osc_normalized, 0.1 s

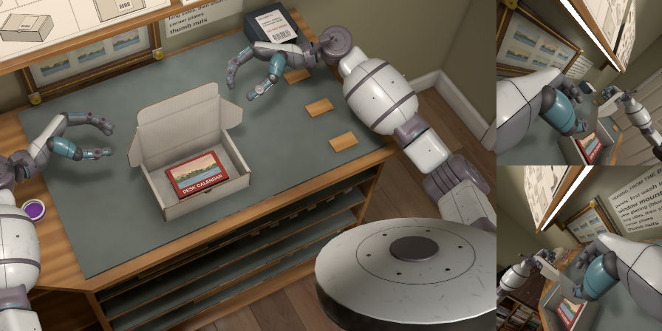R 809 -129 1017, -38 87 -31, 91 41 4, 40, tips 21 28 153, 30 88 154, 6 88 155. L 809 224 1023, -36 -88 -31, -92 40 -6, 40, tips 21 -27 153, 30 -88 154, 6 -88 155. Base. Camera -50 345 2261, 45 -26 -85, -46 -89 3

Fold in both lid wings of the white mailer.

[0.002, 0.039, -0.021, 0.012, 0.005, -0.077, 0.33, 0.000, 0.000, 0.000, 0.000, 0.000, 0.000, 0.000, 0.000, 0.000, -0.002, -0.041, -0.017, -0.016, 0.010, 0.074, 0.32, 0.000, 0.000, 0.000, 0.000, 0.000, 0.000, 0.000, 0.000, 0.000, 0.000, 0.000, 0.000]
